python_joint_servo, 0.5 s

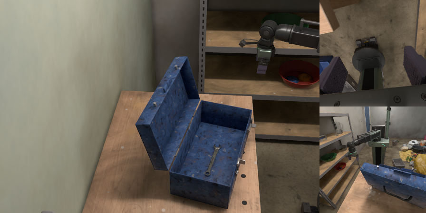R joints 20 77 94 1 -87 -19, 598 -193 110, 6 1 -100, -2 -100 -1, 94. Torso joints 702. Base. Camera 815 1351 1164, 13 -75 -65, -99 -13 -5
arm.servo_j([0.347, 0.077, 0.094, 0.026, -1.516, -0.329])
arm.gripper.move(0.094)
torso.move(0.702)
base.move(0.000, 0.000, 0.000)

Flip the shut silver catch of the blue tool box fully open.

arm.servo_j([0.133, 0.027, 0.043, 0.054, -1.300, -0.053])
arm.gripper.move(0.054)
